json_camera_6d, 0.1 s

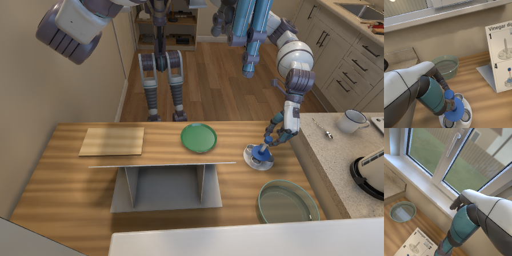R 69 -144 341, -6 65 76, 28 74 -61, 83, tips 21 -14 152, 22 125 154, 9 55 93. L 324 46 803, -39 65 65, -17 -75 64, 13, tips 22 -34 153, 23 -79 155, 9 -56 78. Base. Camera 761, 6 -65 -76
{"right": {"position": [0.069, -0.144, 0.341], "rotation": [0.959, -0.175, 0.224, 0.278, 0.741, -0.611], "gripper": 0.083, "thumb": [0.021, -0.014, 0.152], "index": [0.022, 0.125, 0.154], "middle": [0.009, 0.055, 0.093]}, "left": {"position": [0.324, 0.046, 0.803], "rotation": [-0.905, -0.135, -0.404, -0.175, -0.748, 0.641], "gripper": 0.013, "thumb": [0.022, -0.034, 0.153], "index": [0.023, -0.079, 0.155], "middle": [0.009, -0.056, 0.078]}, "base": [0.000, 0.000, 0.000]}

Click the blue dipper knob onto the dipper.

{"right": {"position": [0.071, -0.143, 0.339], "rotation": [0.959, -0.174, 0.224, 0.278, 0.741, -0.611], "gripper": 0.083, "thumb": [0.021, -0.014, 0.152], "index": [0.022, 0.130, 0.153], "middle": [0.008, 0.055, 0.093]}, "left": {"position": [0.323, 0.046, 0.803], "rotation": [-0.906, -0.131, -0.404, -0.175, -0.752, 0.636], "gripper": 0.000, "thumb": [0.024, -0.063, 0.144], "index": [0.028, -0.050, 0.144], "middle": [0.009, -0.056, 0.079]}, "base": [0.000, 0.000, 0.000]}
